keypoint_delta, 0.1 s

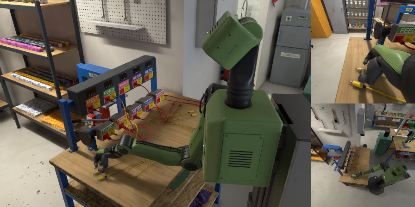R -302 833 916, -42 86 -28, -56 0 83, 10, tips 17 29 106, 18 64 108, 7 44 74, -10 40 66. Base. Camera 855, -2 47 88, 100 3 0

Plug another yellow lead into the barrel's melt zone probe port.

R500512504502500496497500503t500500500i500500500m500500500r500500500
